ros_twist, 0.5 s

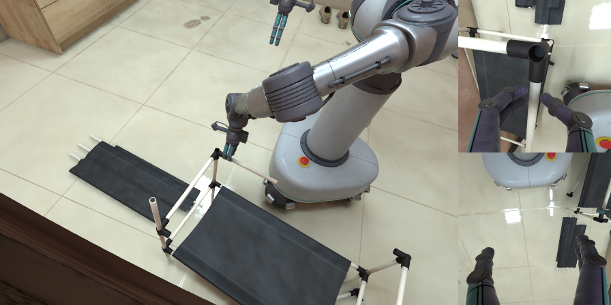R 276 15 645, 0 0 -100, 0 100 0, 83, tips 0 -50 96, 8 49 97, -8 49 97. L 292 281 390, -4 23 -97, -12 -97 -22, 14, tips 0 12 94, 8 -13 96, -8 -13 96. Camera 187 702 1001, 15 -57 -81, -93 -36 8

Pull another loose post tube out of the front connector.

right_twist: {linear: {x: 0.000, y: 0.000, z: 0.000}, angular: {x: 0.00, y: 0.00, z: 0.00}}
right_gripper: {position: 0.083}
right_thumb: {thumb_x: 0.000, thumb_y: 0.000, thumb_z: 0.000}
right_index: {index_x: 0.000, index_y: 0.000, index_z: 0.000}
right_middle: {middle_x: 0.000, middle_y: 0.000, middle_z: 0.000}
left_twist: {linear: {x: 0.000, y: 0.004, z: -0.015}, angular: {x: 0.00, y: 0.00, z: 0.00}}
left_gripper: {position: 0.014}
left_thumb: {thumb_x: 0.000, thumb_y: -0.009, thumb_z: 0.001}
left_index: {index_x: 0.000, index_y: 0.009, index_z: 0.000}
left_middle: {middle_x: 0.000, middle_y: 0.009, middle_z: 0.001}
